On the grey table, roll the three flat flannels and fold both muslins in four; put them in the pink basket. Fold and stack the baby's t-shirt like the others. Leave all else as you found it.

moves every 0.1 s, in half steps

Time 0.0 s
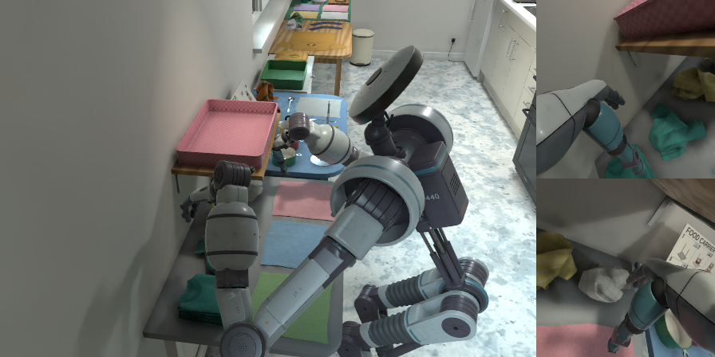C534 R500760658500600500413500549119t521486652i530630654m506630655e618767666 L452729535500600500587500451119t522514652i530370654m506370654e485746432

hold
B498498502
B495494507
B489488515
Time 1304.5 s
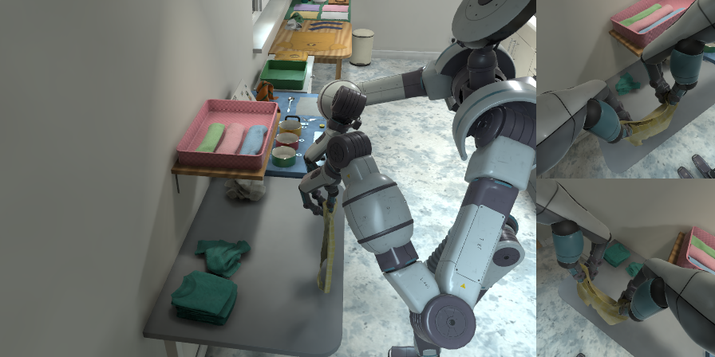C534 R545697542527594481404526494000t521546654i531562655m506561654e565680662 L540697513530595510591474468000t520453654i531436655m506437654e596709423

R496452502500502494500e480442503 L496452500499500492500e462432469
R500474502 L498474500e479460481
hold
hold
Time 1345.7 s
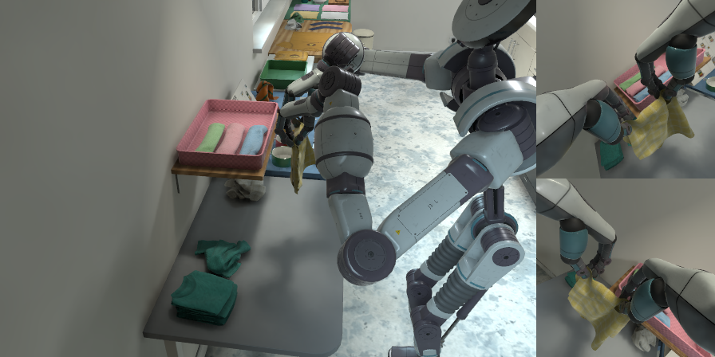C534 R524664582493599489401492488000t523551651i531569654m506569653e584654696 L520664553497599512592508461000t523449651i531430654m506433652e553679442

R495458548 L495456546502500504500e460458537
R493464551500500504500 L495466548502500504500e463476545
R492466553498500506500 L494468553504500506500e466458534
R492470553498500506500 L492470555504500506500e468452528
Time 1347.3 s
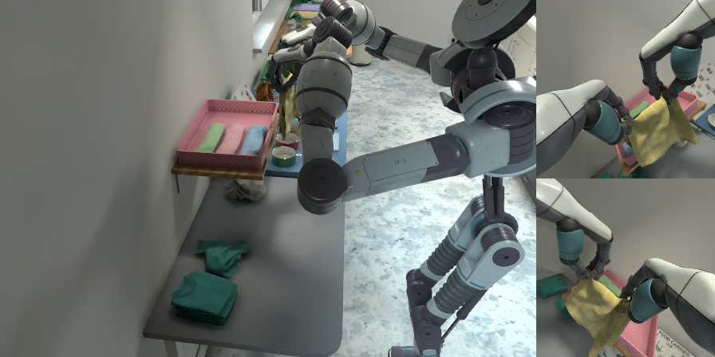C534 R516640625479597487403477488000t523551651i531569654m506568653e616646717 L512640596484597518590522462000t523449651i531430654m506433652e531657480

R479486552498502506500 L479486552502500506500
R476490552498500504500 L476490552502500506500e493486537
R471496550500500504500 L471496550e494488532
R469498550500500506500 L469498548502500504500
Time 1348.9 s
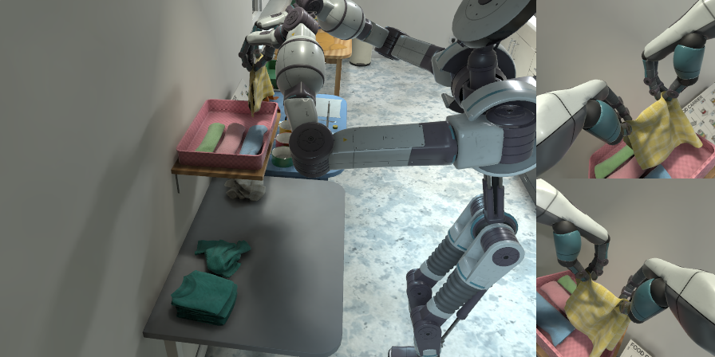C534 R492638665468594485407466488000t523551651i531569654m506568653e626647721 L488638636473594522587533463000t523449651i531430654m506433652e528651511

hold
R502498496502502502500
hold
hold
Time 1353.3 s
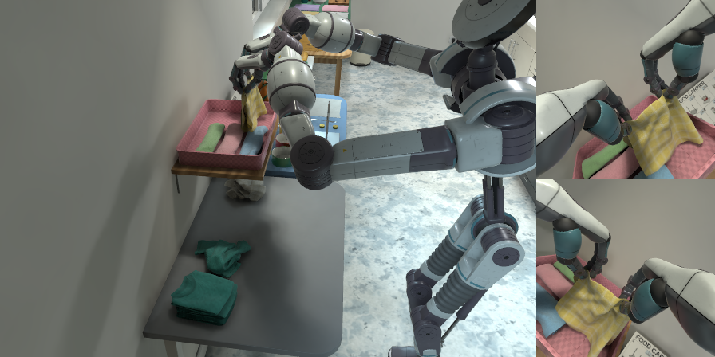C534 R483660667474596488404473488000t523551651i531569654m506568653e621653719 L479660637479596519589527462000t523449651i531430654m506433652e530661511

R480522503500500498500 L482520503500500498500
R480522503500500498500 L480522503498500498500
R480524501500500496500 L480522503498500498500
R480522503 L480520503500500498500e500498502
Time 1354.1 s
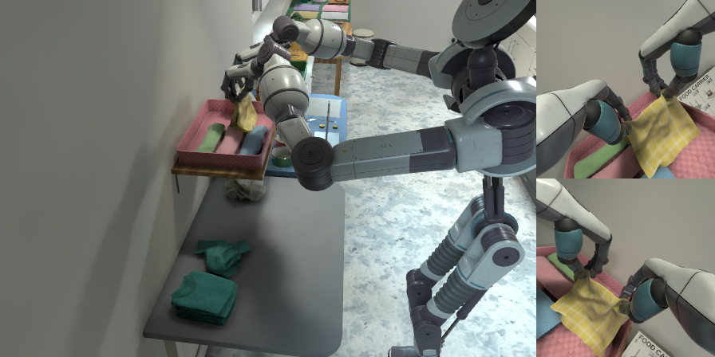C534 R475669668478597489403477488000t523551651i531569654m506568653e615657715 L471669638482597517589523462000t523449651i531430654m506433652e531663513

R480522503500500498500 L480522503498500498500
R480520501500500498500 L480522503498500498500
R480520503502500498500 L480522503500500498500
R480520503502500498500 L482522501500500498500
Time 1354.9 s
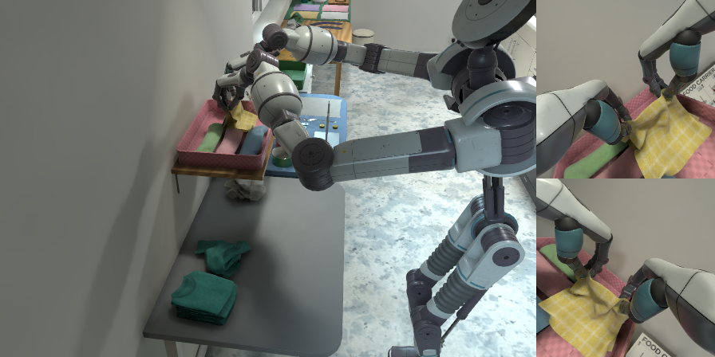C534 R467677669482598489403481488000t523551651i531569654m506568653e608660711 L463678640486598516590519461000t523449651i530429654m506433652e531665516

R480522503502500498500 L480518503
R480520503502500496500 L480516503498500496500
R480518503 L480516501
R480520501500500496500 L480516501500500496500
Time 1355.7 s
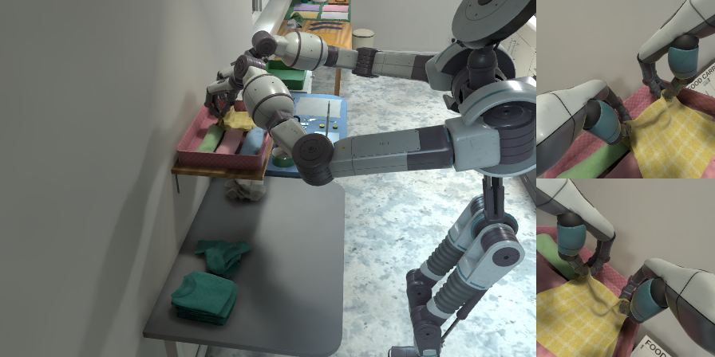C534 R459686670487599490402486488000t523551651i531569654m506568653e600662706 L455684641491599513591514461000t522449651i530430654m506433652e532664522

R482520503500500498500 L480518501500498498500e501492510
R488512501 L488508501500500498500t503476489e498492506
L496502500t503475489
L502502500500500500500
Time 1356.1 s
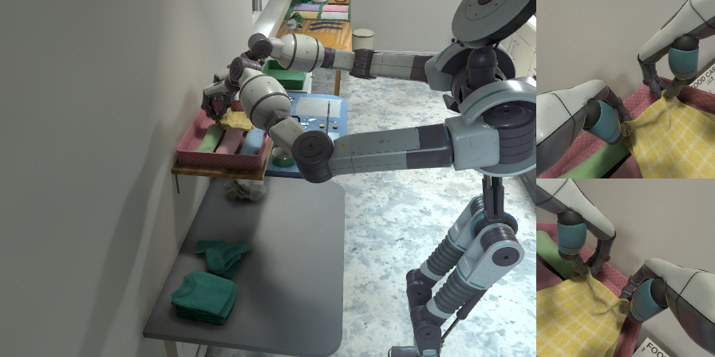C534 R457688671489599490402487488000t523551651i531569654m506568653e597663704 L452687641492599513591512461000t523449651i530430654m506433652e532663523

R502500500
hold
L500500500
R498502500500500498500
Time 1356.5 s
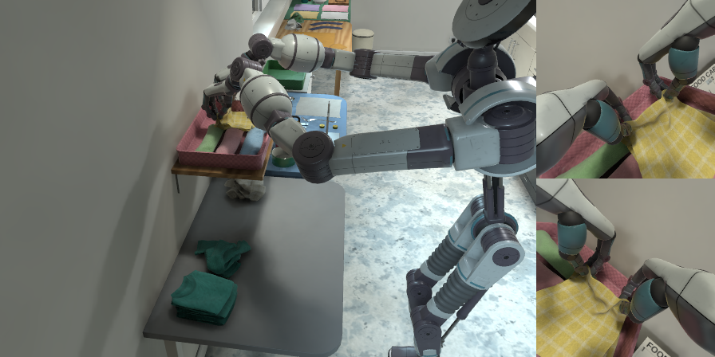C534 R457688671488599490402487488000t523551651i531569654m506568653e597663704 L453687641492599513591512461000t523449651i530430654m506433652e532664523

hold
R498500500 L498500500
R496504502 L494504500
R490506503 L490506501
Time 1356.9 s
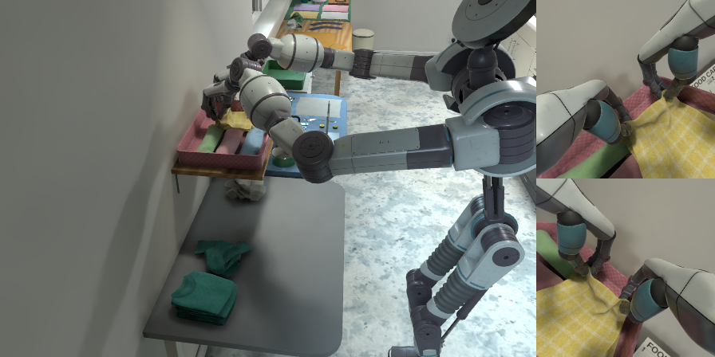C534 R456688671489599490402488488000t523551651i531569654m506568653e597663704 L452687641492599513591512461000t523449651i530430654m506433652e532663523

R488510503e492496497 L488508501
R486510501 L488510503
R488510501 L488510501
R488508501 L488508501
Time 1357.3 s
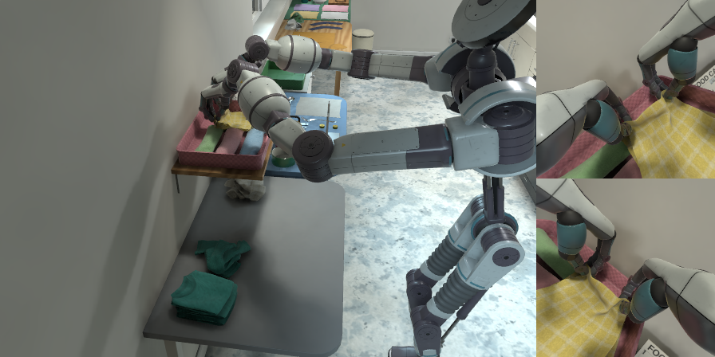C534 R454691671489599490401488488000t523551651i531569654m506568653e595662703 L450689642492599513591512461000t523449651i530430654m506433652e532664525

R490508503 L488506501
R490510501 L490508503
R490510503500500502500 L490510501
R490512503 L490510501
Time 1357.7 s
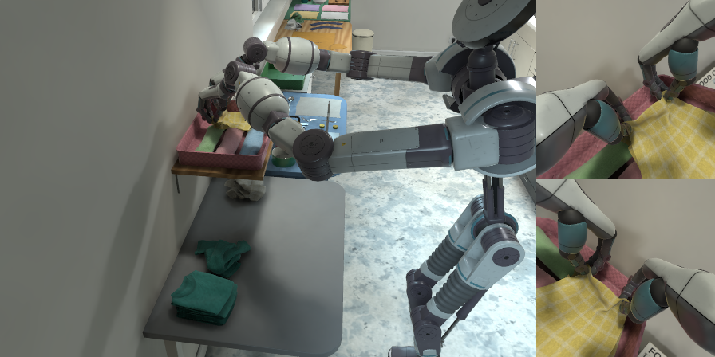C534 R452692671489599490402488488000t523551651i531569654m506568653e593663701 L447690642492599513591512461000t523449651i530430654m506433652e533664526

R490512503 L490510501500500502500
R490512501500500502500 L492508501
R492512501 L492510501500500502500
R494510500500500502500 L492508501502500502500
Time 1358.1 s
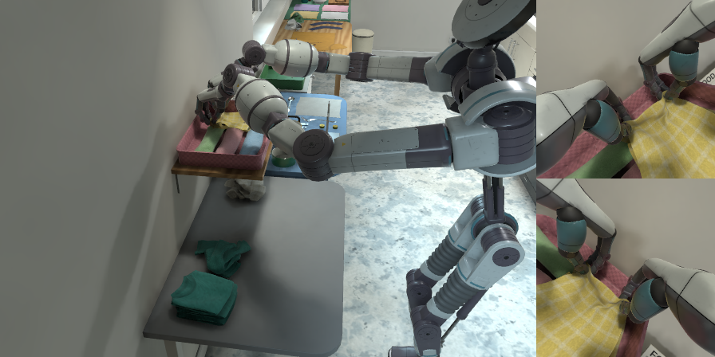C534 R450695671488599490402487488000t523551651i531569654m506568653e592664700 L446692642491599513591513461000t523449651i530430654m506433652e533664527

R496506500
hold
hold
hold
hold
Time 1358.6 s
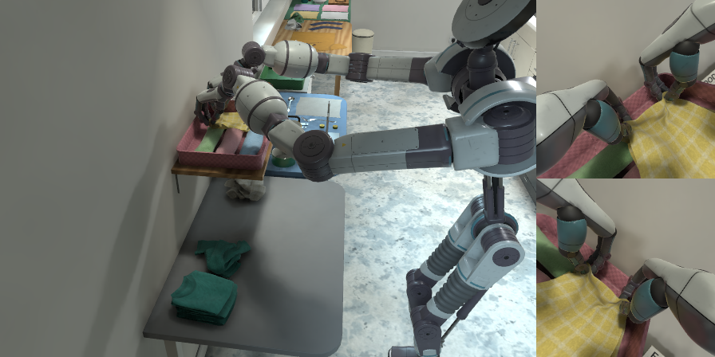C534 R449696671487599490402486488000t523551651i531569654m506568653e592665700 L445693642491599514591514461000t523449651i530430654m506433652e533665527

hold
hold
L500500498
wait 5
R502500502t502523490i498483493m500493497 L502500500t502477490i499518492
R504498502t501512496i498490496m500497499 L504498500t501488496i499511496m500501500
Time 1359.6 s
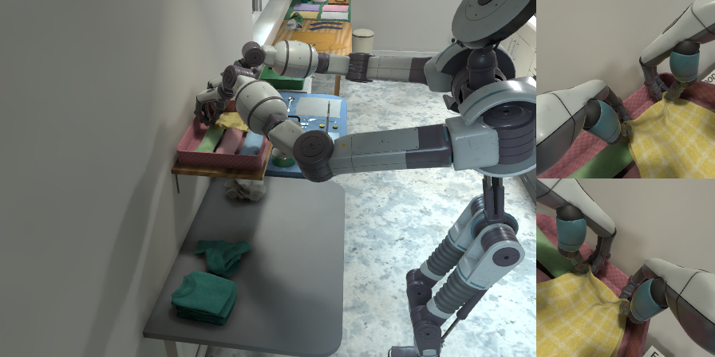C534 R449696672487599490402486488000t523551651i531569654m506568653e592665700 L445693642491599514591514461000t523449651i530430654m506433652e533665527

R504496500t499495501i498502500m500505501 L506498500t499505501i499499500m500493502
R504494498t499493502i499503501m500504501 L506496498t499508502i500498501m500494502
R504494500t499488502i500507501m500507501 L504494498t499512502i500494501m500491502
R504490500t499493501i500504500m500502500 L502490500t499507501i500497500m500498501
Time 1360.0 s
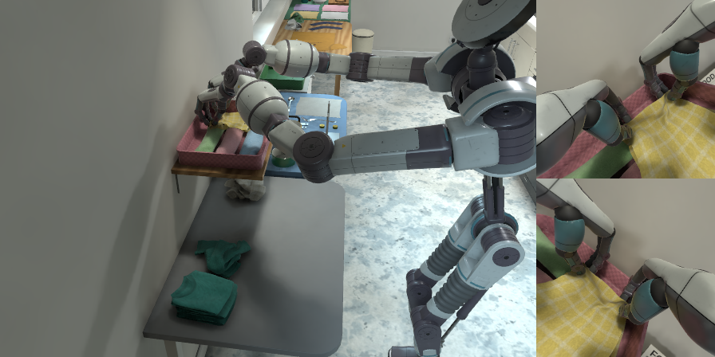C534 R450695672487599490402486488009t522544653i530573655m506574654e593665701 L446692642491599514591514461009t522456653i530427655m506426654e533665526

R502486500500500502500t500494500i500504500m500504500 L500486500500500502500t500505500i500496500m500497500
R500480500500500504500t500494500i500506500m500506500 L500484500500500504500t500506500i500494500m500495500
R496476500498500504500i500506500 L496480500502500504500i500494500m500494500
R494470500498500504500 L494478500502500504500
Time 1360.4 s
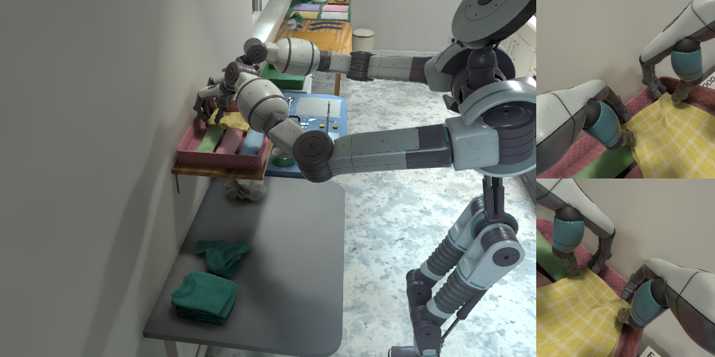C534 R450691672485598490402484488023t521536653i530580655m506580654e594664701 L446688642489598514591516461023t521464653i530420655m506420655e533664525

R494468500500500504500 L494476500502500504500
R496466500500500506500 L496474500500500504500e496484494
R504456500 L504468500e495480492
R514448499 L512460497500500502500
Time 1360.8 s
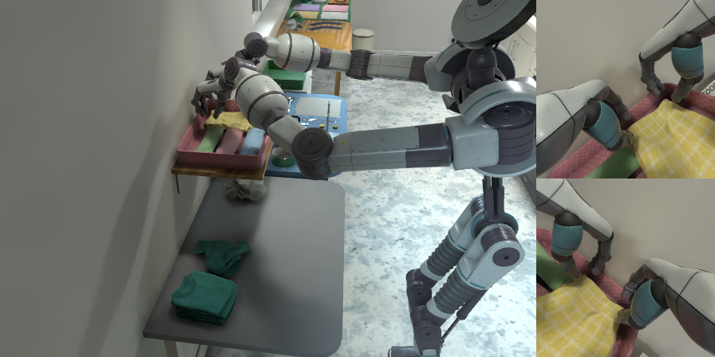C534 R449684672482598489403481488025t521535653i530581654m506581654e593662702 L445683642486598515590519462025t521465653i530419655m506419655e532661525

R530444496 L528454496
R544450493e528478524 L544452495
R558456492500500498500e538478529 L558456494500500498500
R562460492500500496500e540480529 L562460492498500496500
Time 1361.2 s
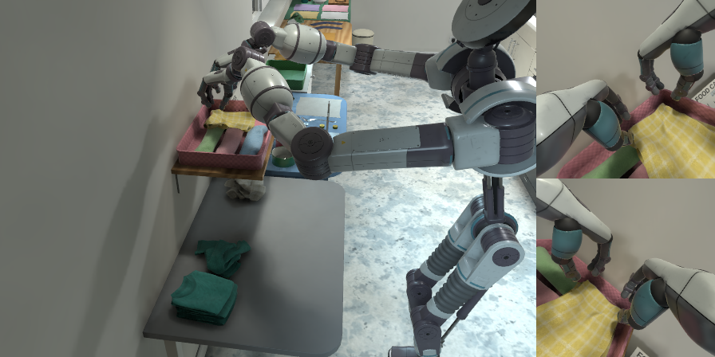C534 R457673670482598490403481488025t521535653i530581654m506581654e599657706 L453674641486598516590519462025t521465653i530419655m506419655e531659521

R544478495 L544478493
hold
hold
R494504500
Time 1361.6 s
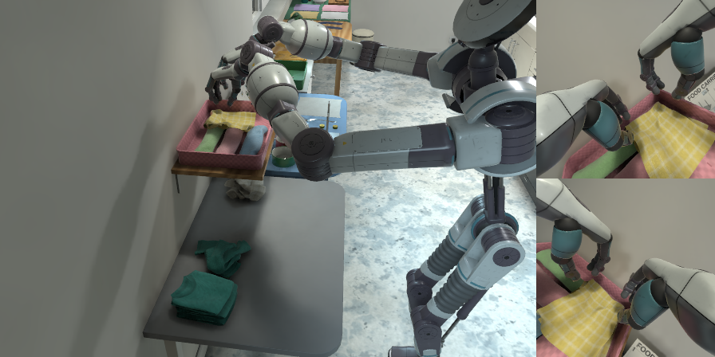C534 R463670670483598490402482488025t521535653i530581654m506581654e602656709 L459671640487598515591518462025t521465653i530419655m506419655e531659519

hold
hold
R504496500 L506494500
R504498498 L504496502
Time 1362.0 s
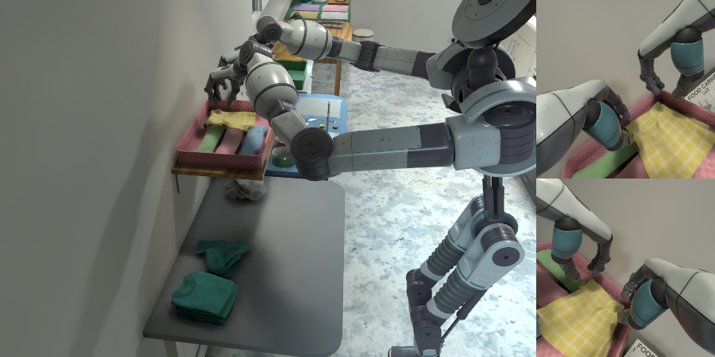C534 R463670670484598489402482488025t521535653i530581654m506581654e602656709 L459671640487598515591518462025t521465653i530419655m506419655e531659519

R502500500 L502498502
hold
hold
hold
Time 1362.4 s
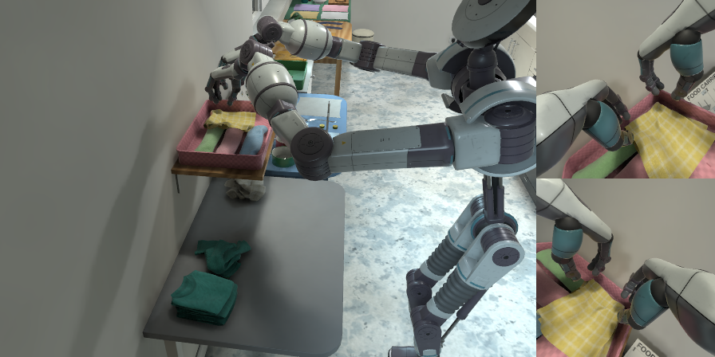C534 R463670670484598489402482488025t521535653i530581654m506581654e602656709 L459671640487598514591517462025t521465653i530419655m506419655e531659519

R528496496502500498500t500498500i500502500m500502500 L526496492t500502500i500498500m500498500
R554494494502502498500 L551494486498498498500
R570492493502504498500 L567492481t500502500
R570490493502504498500 L569492483496496498500e498504476
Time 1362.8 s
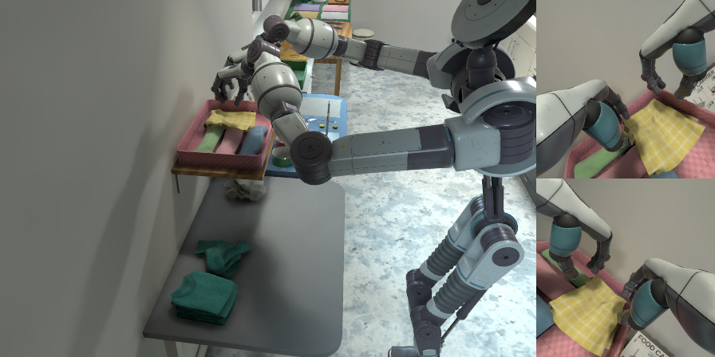C534 R472669669484598491402483489029t521534653i530583654m506583654e609656713 L467669638488598514591517462029t521466653i530417655m506417655e530660516

R568494493502502498500 L567494483e498500478
R566498493502502496500 L563496484496498496500e499500482
R564498494502502496500 L563498482496498496500
R564496494502502496500 L565500483496496496500
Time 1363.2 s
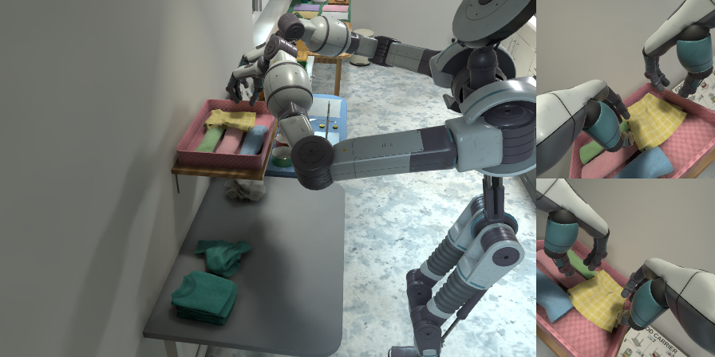C534 R486668668485599493402485491029t521533653i530583654m506583654e620654718 L480669634488599512592516464029t521467653i530417655m506417655e530661511

R566496493 L567498483496498496500
R568498495502500496500 L567498483
R568502493 L565500483e499504486
R566502493e555478518 L563504484498500496500
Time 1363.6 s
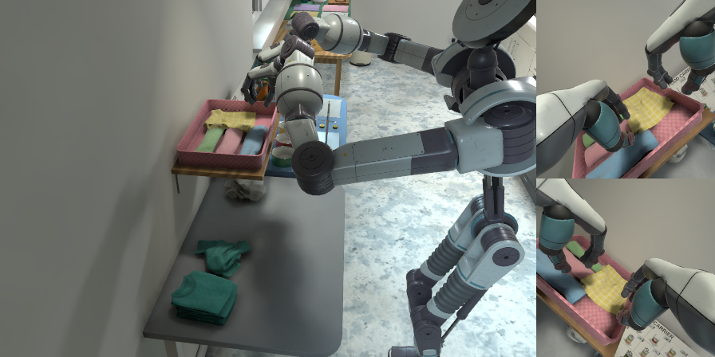C534 R499668667487599495401486491029t521533653i530583654m506583654e630651722 L494668631489599511592514464029t521467653i530417655m506417655e531663508

R564502494498500496500 L563504484
R564502494 L565502483498500496500e497488484
R564504494500500496500 L565502483e493470478
R564506494 L561504484498500496500e490456475
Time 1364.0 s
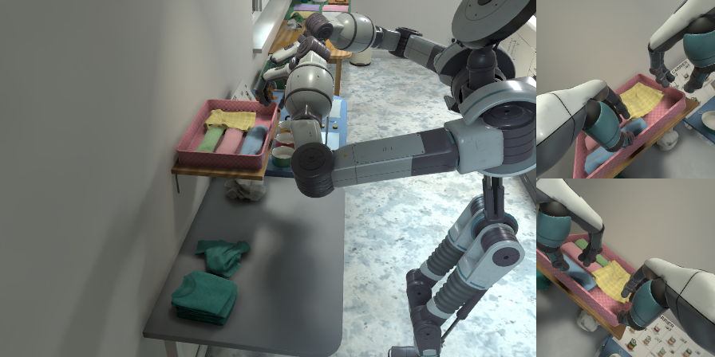C534 R512669665488599494401488492029t521533653i530583654m506583654e642647725 L507669627490599510593513465029t521467653i530417655m506417655e530662505

R560510494 L559512486e493460478
R554516494 L553518486e497478484
R546526497 L547526489
R540536497 L541536491500500500500
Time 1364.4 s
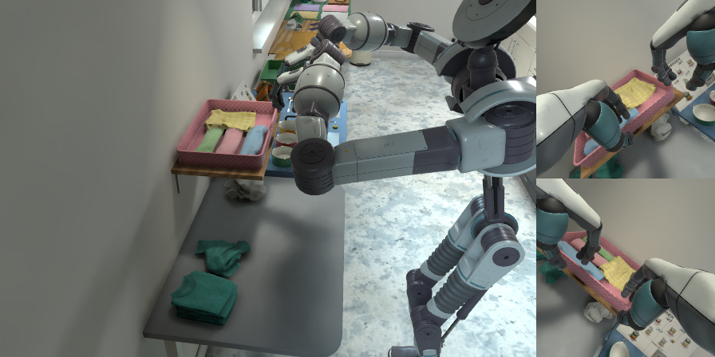C534 R524672664489599494401488491029t521533653i530583654m506583654e654643727 L518672624491599509593512464029t521467653i530417655m506417655e529658501

R536544500498498502500 L536544492500500502500
R532548500 L530546492500500504500
R530550500498500504500 L528552492
R528552498500500504500 L528554494500500502500e507528489
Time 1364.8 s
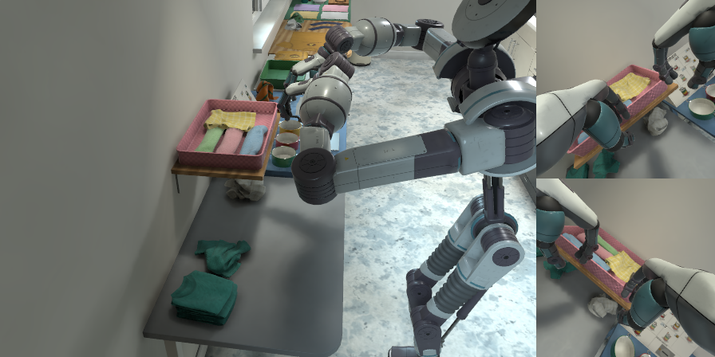C534 R531681664487599494401486491029t521533653i530583654m506583654e663640727 L525682623489599510592514464029t521467653i530417655m506417655e531664499

R526556498500500504500 L526554494500500504500e507526489
R524556498 L526554494500500504500e507528489
R522558502498500504500 L522558496502500502500e509534491
R518558503498500504500 L518560497502500504500
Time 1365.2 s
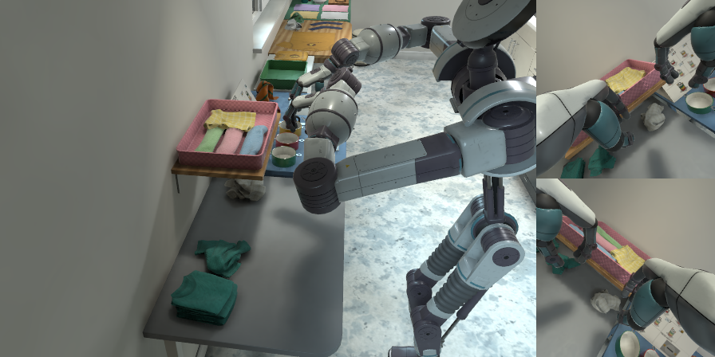C534 R536693664484599494402484491029t521533653i530583654m506583654e670637727 L530693622487599511592516465029t521467653i530417655m506417655e532670497

R514560503498500506500 L512562497502500506500
R508562503498500506500 L506562500502500506500
R502566506501500508500 L500566500502500506500e513532489
R499568508501500508500 L498568502503500508500e515534489
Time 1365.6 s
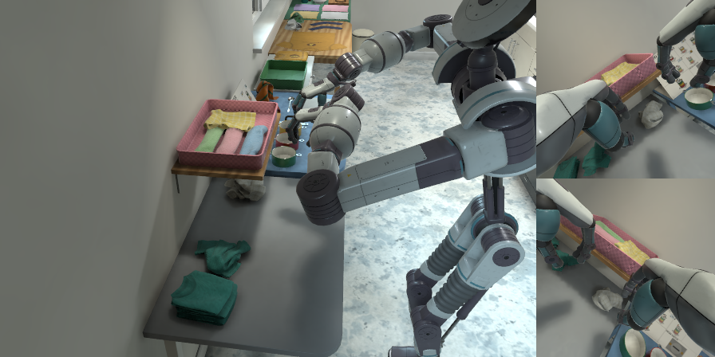C534 R537705664480598493403479491029t521533653i530583654m506583654e673637727 L531705622483598512591521465029t521467653i530417655m506417655e535678495

R497570510499500508500 L496570502503500508500e521550489
R497570510499500508500 L496570502503500508500
R495568508499500508500 L492570503503500508500
R491566509501500508500 L490566503503500508500
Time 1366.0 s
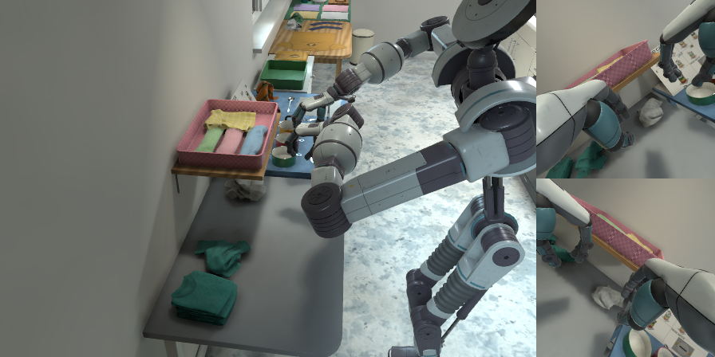C534 R536719666474596492404474491029t521533653i530583654m506583654e671639727 L530719622477596514590526465029t521467653i530417655m506417655e539687493

R487566509501500508500 L488566505505500508500e515530489
R483564511501500508500 L482564505505500508500e513526491
R475558512499500508500 L474560506503500508500e513522491
R469556512498500506500 L466556504502500506500e512520493
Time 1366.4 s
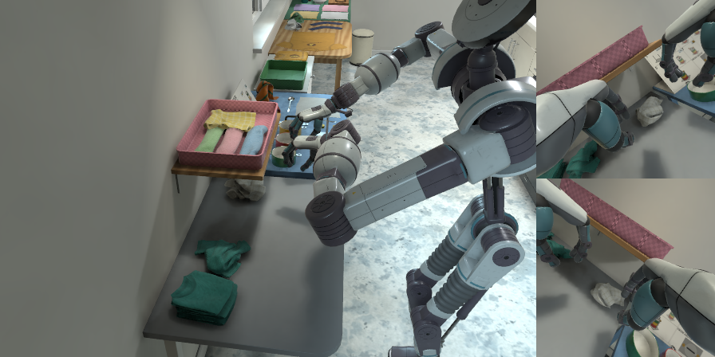C534 R533732668469595492405469491029t521533653i530583654m506583654e668646727 L526732623473595516589531466029t521467653i530417655m506417655e542693491

R461552513500502506500 L460552507502500506500e510514493
R457550513500502506500 L456550507502500506500e508514495
R451546515500500506500 L453546509502500506500e508512499
R451548515500500506500 L450548507502500506500e508514499
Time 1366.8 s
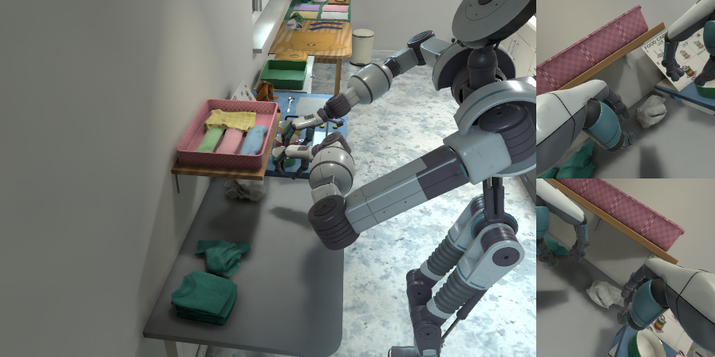C534 R524742671466594492407465492029t521533653i530583654m506583654e661655726 L517742625469594517587535467029t521467653i530417655m506417655e544695491

R451546515501500508500 L450548507504500506500e508514501
R453546515499500508500 L450546507504500506500e506514504
R453546515498500506500 L451546509502500506500e507514508
R453542513500502506500 L455544509502502506500e507512510
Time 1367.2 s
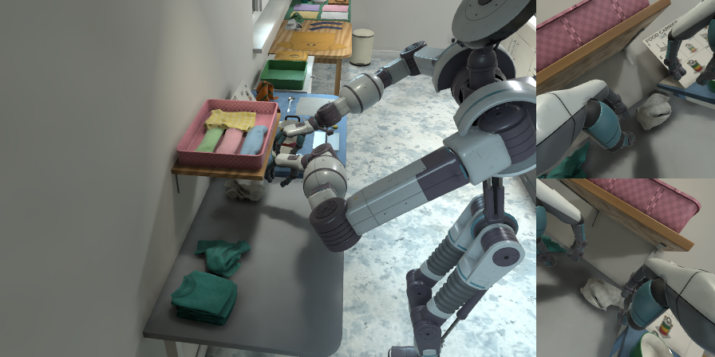C534 R514752674462592491408461491029t521533653i530583654m506583654e654665723 L507752627465592518586539467029t521467653i530417655m506417655e545698492

R468528508 L470528506
L488510501502500502500
R500496500500500502500 L500498500
hold
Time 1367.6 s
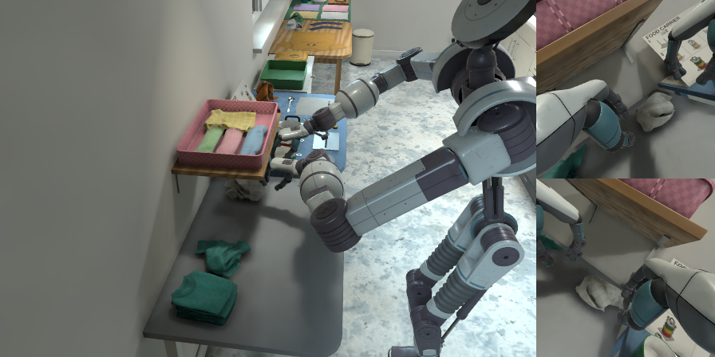C534 R510755675460591491409459492029t521533653i530583654m506583654e652670722 L503756628464591519585541467029t521467653i530417655m506417655e546699493

hold
hold
hold
R498502500 L498500500
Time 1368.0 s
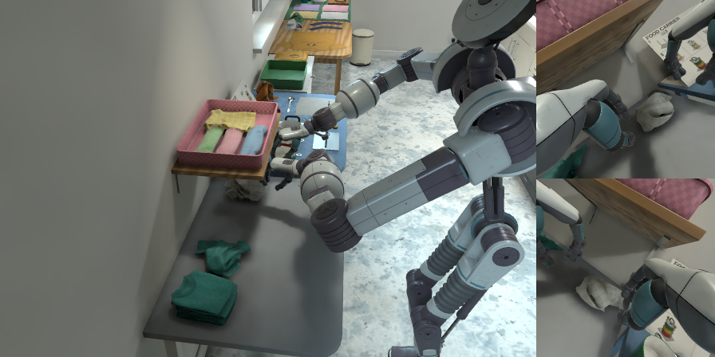C534 R510755675460591491409459492029t521533653i530583654m506583654e652670722 L503756628464591519585541467029t521467653i530417655m506417655e546699493

R498502500 L496502500
R498502500
hold
hold
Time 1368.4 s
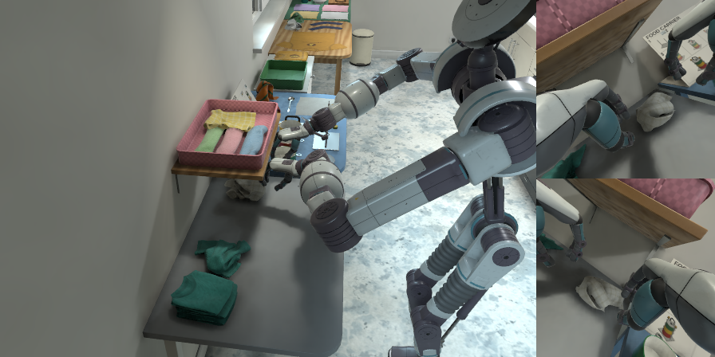C534 R509756675460591491409459492029t521533653i530583654m506583654e652670722 L502756628464591519585541467029t521467653i530417655m506417655e546699493

R496500506502500500500 L505506512500504504500
R493500513 L508512524501508508500t500503500i500497500m500497500
R489500517504498500500 L510518531501510510500
R489500519 L508518532501508510500m500498500e505510520
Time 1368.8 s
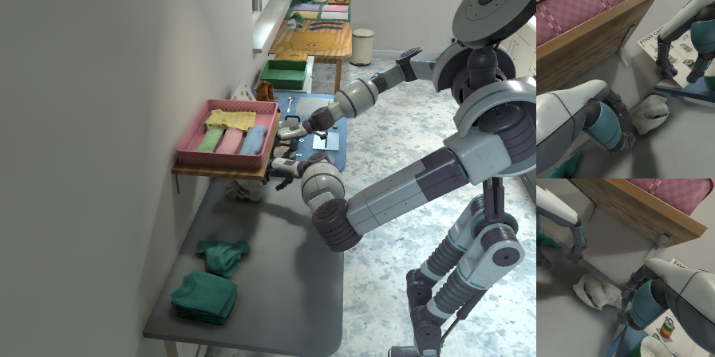C534 R508755678460591493409459490029t521533653i530583654m506583654e651670722 L503758632460589521581545463034t521469653i530415655m506414655e547701496

R489498517504500500500 L508518532503510510500e506510522
R491500517504500500500 L508518532503510510500e505510520
R487498517 L508520528503510512500e507512520
R487502517502498502500 L508518530503510510500
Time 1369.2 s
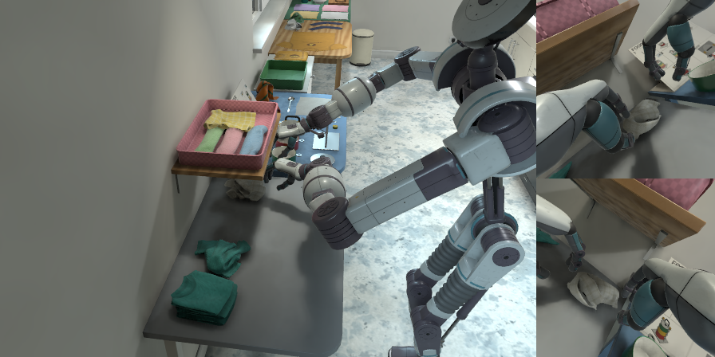C534 R506756681460591495409460489029t521533653i530583654m506583654e649669722 L505762639455586526575552459035t521470653i530414655m506414655e548703500

R485504517502498502500 L504518530503508508500
R485508517 L504518530503508508500
R483508517500498502500 L502520528505508508500
R483508517 L502520526504508506500
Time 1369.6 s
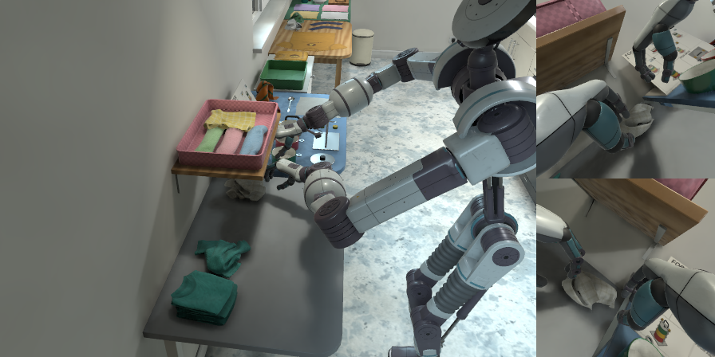C534 R502757685459591495410458488029t521533653i530583654m506583654e647670721 L505766645452583530570556456035t521470653i530414655m506414655e550706504

R481508521500498502500 L500522526504508506500e507510520
R479508519500498500500 L500522526504506506500e507508522
R481510519500496500500 L500522528504508506500e509512521
R483508517 L500520526504508506500e509512519
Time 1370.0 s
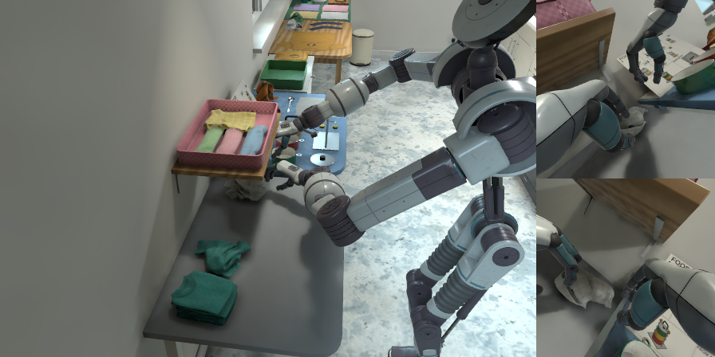C534 R498759689459591494410458486029t521533653i530583654m506583654e644670721 L505770651451580535565560454035t521470653i530414655m506414655e551708508

R491506511 L499512514
R494500504500500502500 L500504506502502502500
hold
hold
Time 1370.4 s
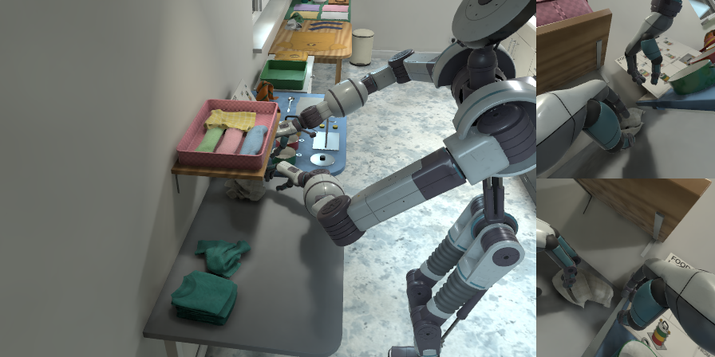C534 R497759689458590494411457486029t521533653i530583654m506583654e643671720 L505771652450579536564561453035t521470653i530414655m506414655e552709510

hold
L500500500
R502502500
hold
hold
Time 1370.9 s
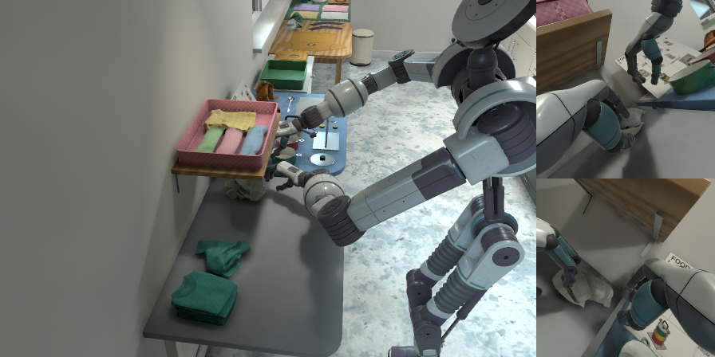C534 R498759689458590494411457486029t521533653i530583654m506583654e643671720 L505771652450579536564561453035t521470653i530414655m506414655e552709510

hold
hold
R505500490500498498500t500502500i500497500m500497500 L501496488
R511502479500498494500t501506499i500497499m500498499 L502492476498502498500
R512500473502496494500t500501500i500499500m500499500 L504490468498502496500
